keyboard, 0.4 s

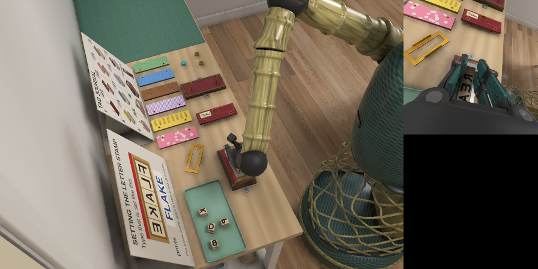R 48 1127 730, -20 72 66, 95 -1 30, 23. Camera 1203, -5 81 58, 100 6 0

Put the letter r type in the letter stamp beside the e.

> w1 x9
